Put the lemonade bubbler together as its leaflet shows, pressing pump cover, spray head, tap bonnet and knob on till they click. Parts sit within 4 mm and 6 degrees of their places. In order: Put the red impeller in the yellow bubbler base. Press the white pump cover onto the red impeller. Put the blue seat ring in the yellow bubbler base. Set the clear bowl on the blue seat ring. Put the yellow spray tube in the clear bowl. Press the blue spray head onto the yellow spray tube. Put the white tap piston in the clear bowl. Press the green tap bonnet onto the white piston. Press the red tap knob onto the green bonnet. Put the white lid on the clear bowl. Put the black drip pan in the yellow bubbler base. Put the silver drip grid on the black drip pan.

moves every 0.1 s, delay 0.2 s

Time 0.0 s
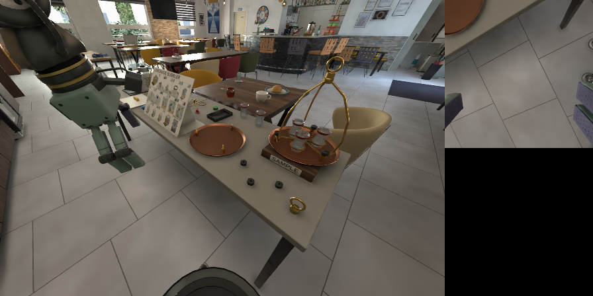C539 R449550315513596523531518407120e415541230

hold
R500498500
R500493500e500493500
R500486500e500485500
R500479500e500479500
R500474500e501476501
R500474500e501476501
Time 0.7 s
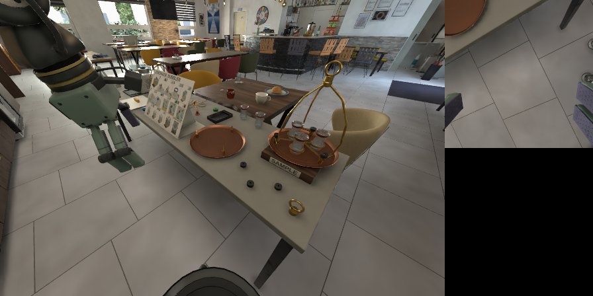C539 R449550315513596523531519407120e415542230

R500476500e501477501
R500480500e500480500
R500480500e500480500
R500479500e500480500
R500481500e500481500
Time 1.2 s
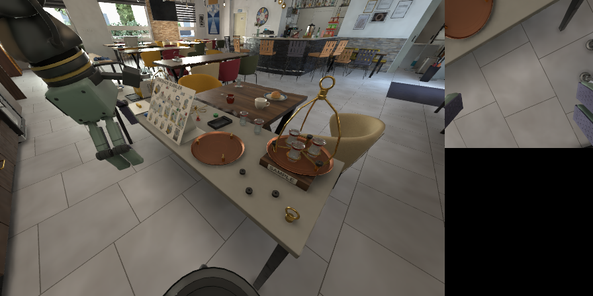C539 R449548315513596523531518407120e415541231

R500482500e500481500
R500482500e499481500
R500479500e499479500
R500478500e500477500
R500482500e500480499
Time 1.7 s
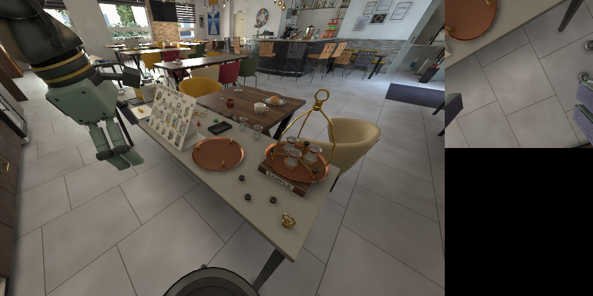C539 R449548315513596523531518407120e415542231

R500487500e499484498
hold
hold
hold
hold
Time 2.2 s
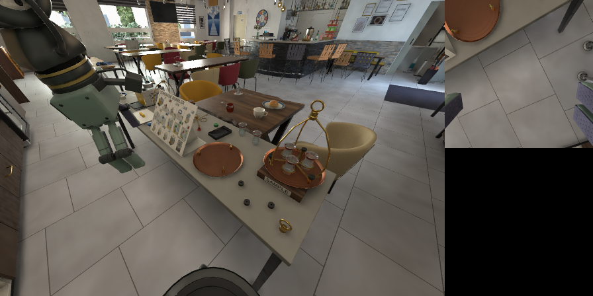C539 R449550315513596523531518407120e415541230

hold
hold
R499499503501500500500
R497498511505500502500
R494496522510500504500e499500503
R491493533514501506500e499500504
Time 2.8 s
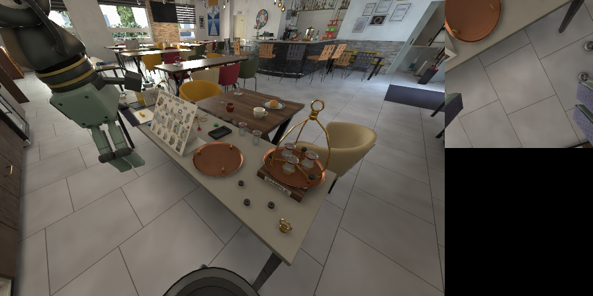C539 R449550316513596525531520407120e415541230

R487488544519502508500e499501505
R483482553524502511500e498502507
R481473558529503514500e498502507
R480462562532505519500e498502508
R481452561534507523500e498503509
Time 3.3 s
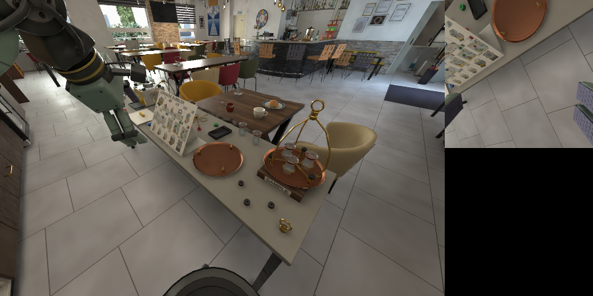C539 R443544337501585553524552418120e414542233

R485441557536509526500e497504510
R491433549536510529500e497505509
R499428540536510532500e498504510
R509426532535510535500e498504511
R519429522533510537500e498504511
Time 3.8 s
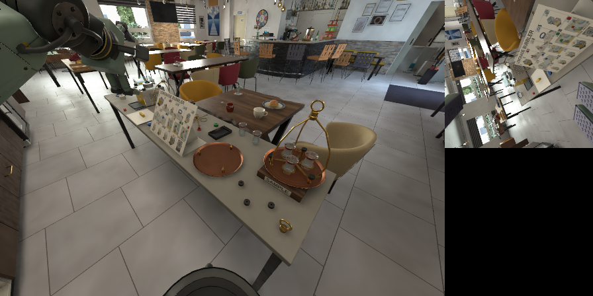C539 R435516365485536592481590461120e413543239

R527436512530510536500e498504510
R532445504528510535500e498505509
R536455499525509533500e498505510
R535467495520507529500e498506510
R534475494517506525500e498505510
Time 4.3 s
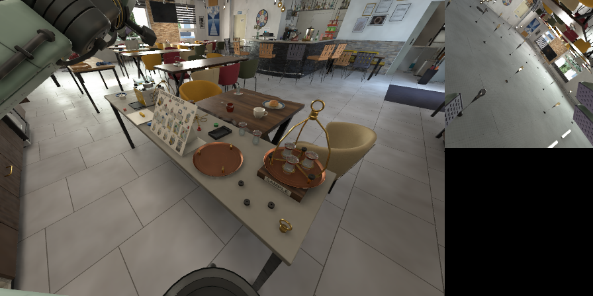C539 R447483374499478598427567514120e413543245

R527483494513505519500e498504508
R520490495510504514500e498504506
R512495497506502509500e499503504
hold
hold
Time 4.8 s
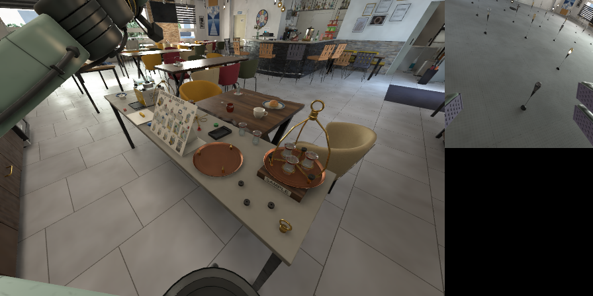C539 R461473371519459589411530533120e413544248

hold
R500499499
R503498499501501502500
R509497498503501506500
R515496496506502510500
R522495494509503515500e500501504
